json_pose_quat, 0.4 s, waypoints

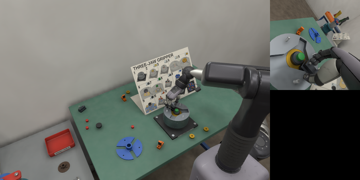R 501 -176 955, 3 3 -100, -4 100 3, 32, tips 13 16 104, 20 60 105, 5 60 105, -8 34 54. Base. Camera -87 348 1721, 68 -35 -64, -49 -87 -5
{"arm": {"position": [0.501, -0.176, 0.955], "rotation": [0.013, -0.021, 1.000, 0.016], "gripper": 0.032, "thumb": [0.013, 0.016, 0.104], "index": [0.020, 0.060, 0.105], "middle": [0.005, 0.060, 0.105], "ring": [-0.008, 0.034, 0.054]}, "base": [0.000, 0.000, 0.000]}

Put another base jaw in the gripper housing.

{"arm": {"position": [0.502, -0.175, 1.004], "rotation": [0.002, -0.021, 1.000, 0.002], "gripper": 0.030, "thumb": [0.013, 0.018, 0.105], "middle": [0.006, 0.060, 0.105], "ring": [-0.008, 0.034, 0.055]}, "base": [0.000, 0.000, -0.001]}
